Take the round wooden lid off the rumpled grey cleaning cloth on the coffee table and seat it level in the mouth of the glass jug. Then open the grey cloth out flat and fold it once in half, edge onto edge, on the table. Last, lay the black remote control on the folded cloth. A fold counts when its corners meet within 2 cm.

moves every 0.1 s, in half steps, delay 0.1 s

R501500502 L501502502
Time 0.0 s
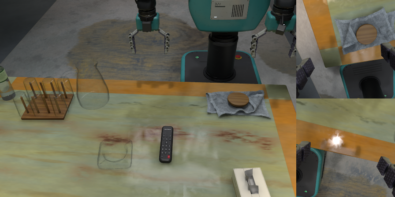C540 R490654508500600500401500510116e518519565 L599646476500600500401500510116e619519551

R501506502 L501506502
R501518502e500518500 L501518502e500518500
R501532502e500532500 L501532502e500532500
R503540501e501538502 L501540502e501540502
R503532501e504530502 L501532502e501534502
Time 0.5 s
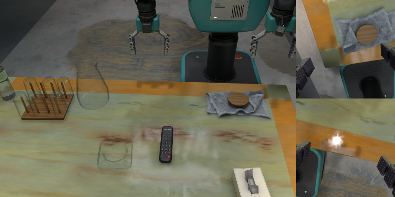C540 R490656508500600500401500510116e518521565 L599648476500600500401500510116e619521551

R503518501
hold
hold
hold
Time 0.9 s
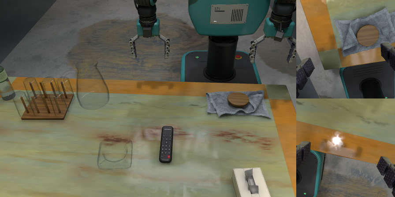C540 R490660508500600500401500510116e518525565 L599652476500600500401500510116e619525551

R517506497500506500500 L511502503498506501500
R537510492500512500500 L523500503497512502500
R573518486500522500500 L542496505496524505500
R599524480500530500500 L560494507496534505500
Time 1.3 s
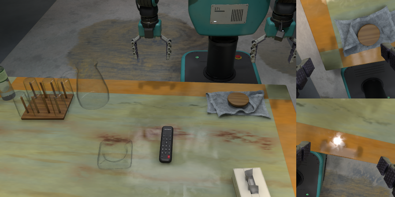C540 R493661507500600500401500514116e519525565 L601652477500600499401500514116e619525551

R624530474500538500500 L572492509494542506500
R636532472500542500500 L579492509492546507500
R644534470500544500500 L583492512492548507500
R646534469500546500500 L585492511492548507500
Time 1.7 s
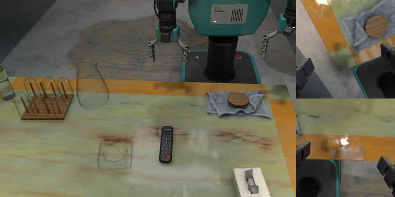C540 R511665503500600500405500533116e526527560 L611650478496600497406497535116e624522553

R646536469499546498500 L585490511492550507500
R646536469499546498500 L585490511492550507500
R646536469499546498500 L585490511492550507500
R646536469499546498500 L584490514492550507500
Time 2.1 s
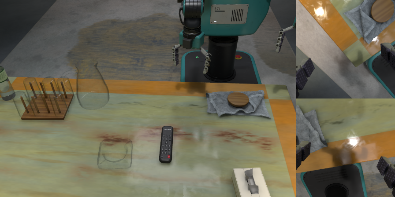C540 R533670498499600500416499554116e537531554 L624649479491599495419496558116e631520555

R647536470499546498500 L584492514492550507500
R646536469499546498500 L584492514494550506500
R644540470499546498500 L583492512494550506500
R640546470499546498500 L585490511492550507500
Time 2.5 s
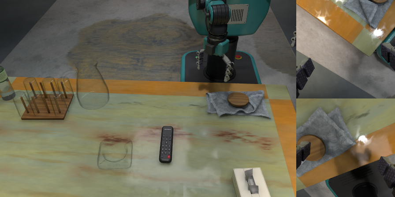C540 R555676494499600500432499573116e550536549 L637647481485599494437495577116e639518557

R627560472499544498500 L583490512492550507500
R611572477499542498500 L583490512492550507500
R585570483499534498500 L583490512492550507500
R560558488499526498500 L583490512492548507500
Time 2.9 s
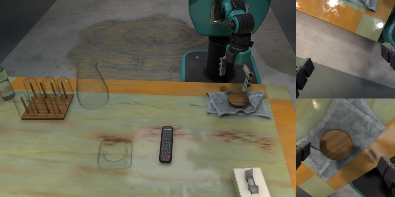C540 R574685489499600500451499587116e562545545 L650646483480598495460496591116e645518558

R534538494 L579490512492546507500
R517520497 L573492513494544506500
L559494510496536505500
L546496508497528502500
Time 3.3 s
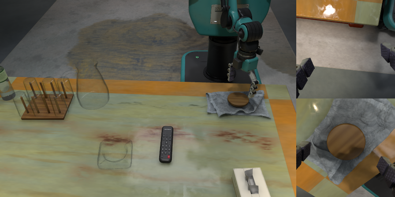C540 R580690488499600500458500591116e566552543 L662644484475597497483499599116e652519559

L528498505497518502500
L514498504
hold
hold
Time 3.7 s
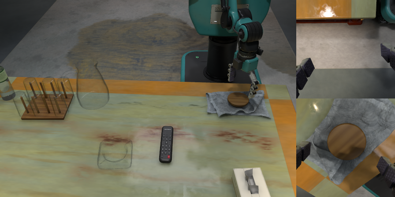C540 R581691488500600500458500591116e566552543 L666644485474596498493500600116e655520559

hold
hold
hold
hold
R499502503 L497500502
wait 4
R497518502500502500492
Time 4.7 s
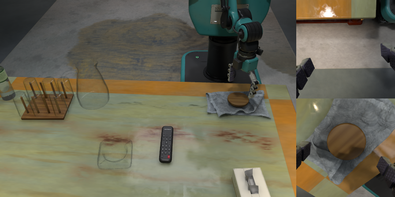C540 R581691488500600500458500591116e566552543 L666644485474596498493500600116e655520559

R495534503
R495554503
R495564503
R498564504
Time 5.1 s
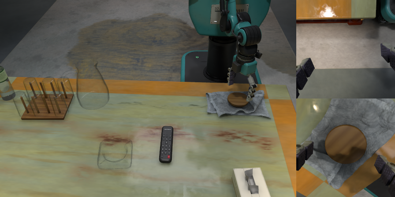C540 R580696488500600500459500591108e567555541 L666644485474596498493500600116e655520559

R498556504
R499538503
hold
hold
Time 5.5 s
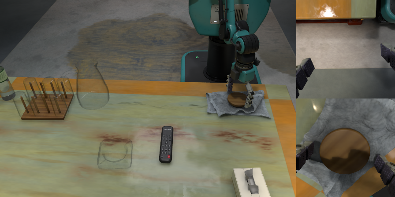C540 R580704489500600500459500591108e567563539 L666644485474596498493500600116e655520559

R498504501500500500462
hold
hold
hold
